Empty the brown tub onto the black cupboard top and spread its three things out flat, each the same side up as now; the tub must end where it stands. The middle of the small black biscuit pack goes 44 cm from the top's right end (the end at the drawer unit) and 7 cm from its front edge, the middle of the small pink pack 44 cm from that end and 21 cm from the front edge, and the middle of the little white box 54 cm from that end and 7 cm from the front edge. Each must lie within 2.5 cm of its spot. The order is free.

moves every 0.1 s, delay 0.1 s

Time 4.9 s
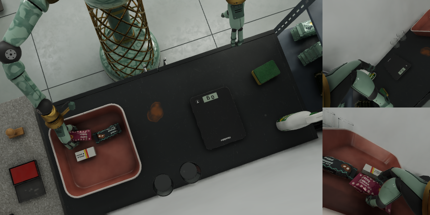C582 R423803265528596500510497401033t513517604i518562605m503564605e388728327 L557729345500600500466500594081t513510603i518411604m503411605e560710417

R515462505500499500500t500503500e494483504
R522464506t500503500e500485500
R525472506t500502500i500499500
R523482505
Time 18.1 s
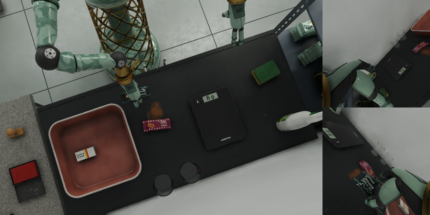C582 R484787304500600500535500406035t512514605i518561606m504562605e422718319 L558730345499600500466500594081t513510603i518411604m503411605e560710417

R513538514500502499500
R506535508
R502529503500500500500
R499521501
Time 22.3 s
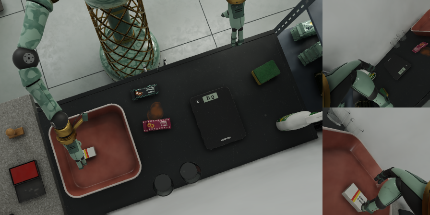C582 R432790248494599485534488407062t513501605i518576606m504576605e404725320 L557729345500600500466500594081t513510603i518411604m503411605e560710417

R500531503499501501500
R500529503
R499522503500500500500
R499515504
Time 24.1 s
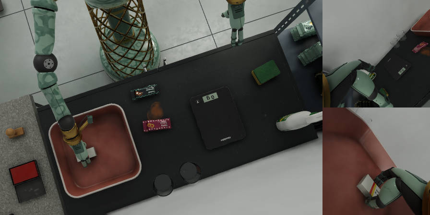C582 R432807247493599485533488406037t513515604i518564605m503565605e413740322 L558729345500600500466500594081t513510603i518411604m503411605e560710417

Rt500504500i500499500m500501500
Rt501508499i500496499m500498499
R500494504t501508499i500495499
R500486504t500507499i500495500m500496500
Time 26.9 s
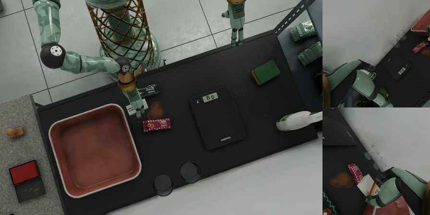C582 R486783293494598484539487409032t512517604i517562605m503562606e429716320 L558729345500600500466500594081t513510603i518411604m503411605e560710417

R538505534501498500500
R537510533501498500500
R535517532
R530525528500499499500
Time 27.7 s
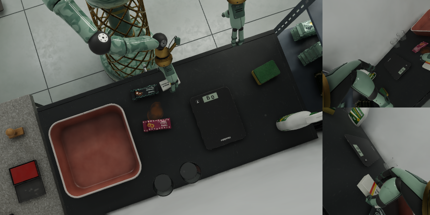C582 R515799318494599484542488410032t512517604i517562605m503562606e456734336 L558730346499600500466500594081t513510603i518411604m503411605e560710417

R498518501e502518510
R497510501
hold
hold
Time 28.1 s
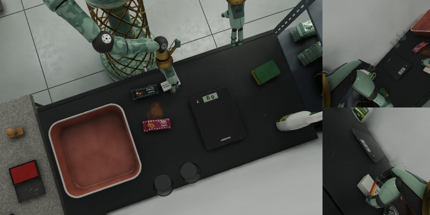C582 R515808319495599484543488410032t512517604i517562605m503562606e457742340 L557729345500600500466500594081t513510603i518411604m503411605e560710417

hold
Rt500506499i500496499
R498500500t500502500i500499500m500499500
R498499500t500499500i500501500m500501500
R498497501t500498500i500502500m500502500
R498487501t500497500i500503500m500504500
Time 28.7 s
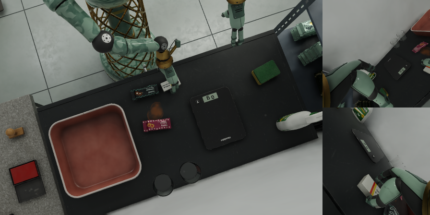C582 R515808319495599484543488410034t512516605i517563605m503563606e457742340 L558729346499600500466500594081t513510603i518411604m503411605e560710417

R497475501t500496500i500504500m500505500
R492464500501500499500t500488500i500511500m500511500
R486457499502500499500t501481500i500518500m500517500
R476459498503500499500t501478499i500520499m500520500e477474477
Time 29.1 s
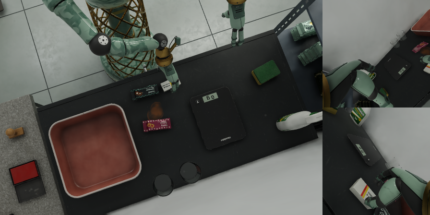C582 R514798319496599485543488410046t512511605i517569606m503570606e455735335 L558730345499600500466500594081t513510603i518411604m503411605e560710417

R466464498504500499500e468477476
R458471496504500499500e463480478
R454478495504500499500e459484481
R457482497504500500500i500501500e460488487
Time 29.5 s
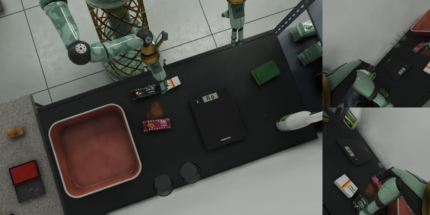C582 R501782317498599490543492410080t513490603i518589604m503589606e440724324 L558729345499600500466500594081t513510603i518411604m503411605e560710417

R462485497503500500500
R471489498
R479493499
R488497500501501501500
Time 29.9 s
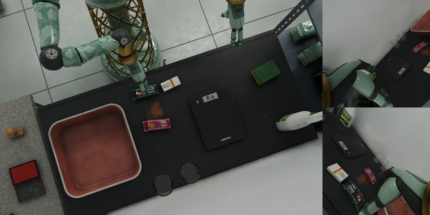C582 R485775316499600494543495410080t513489603i517588604m503589606e424719319 L557729345499600500467500594081t513510603i518411604m503411605e560710417

hold
hold
hold
hold
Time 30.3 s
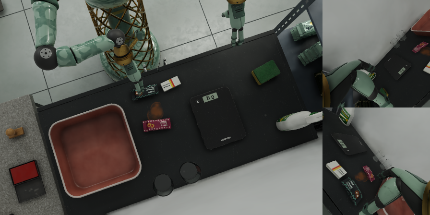C582 R483774315498600495543496410080t513489603i517588605m503589606e422718319 L558729345499600500466500594081t513510603i518411604m503411605e560710417

hold
R498499500
R497499500
R498500500
hold
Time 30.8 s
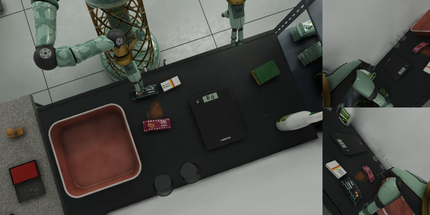C582 R482774315498600495542496410080t513489603i517588605m503589606e421718319 L558729345500600500466500594081t513510603i518411604m503411605e560710417

hold
hold
hold
hold
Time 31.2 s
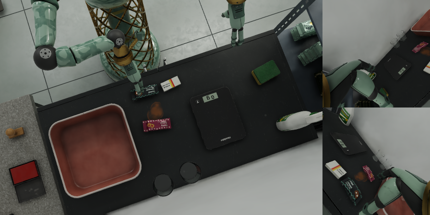C582 R482774315498600495542496410080t513489603i517588605m503589606e421718319 L558729345499600500466500594081t513510603i518411604m503411605e560710417

hold
hold
hold
hold
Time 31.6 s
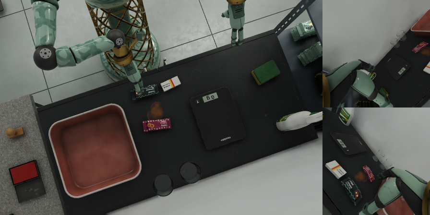C582 R482774315498600495542496410080t513489603i517588605m503589606e421718319 L558729345499600500466500594081t513510603i518411604m503411605e560710417

done
